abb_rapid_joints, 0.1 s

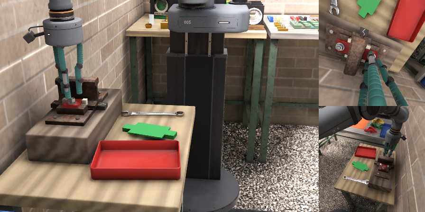R joints 0 40 64 51 -22 78 145, 597 -318 157, -1 1 -100, 44 90 0, 34. Torso joints 804. Base. Camera 1583 81 521, -92 -14 -37, -14 99 -1
MoveAbsJ [0.2,39.6,63.5,51.2,-22.3,78.0,144.6], vmax, fine, tool0;
g_MoveTo 34.0;
Set_torso [804.4];
Set_base [0.0,0.0,0.0];

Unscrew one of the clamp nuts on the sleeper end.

MoveAbsJ [-0.9,40.6,64.9,51.4,-21.8,75.6,145.6], vmax, fine, tool0;
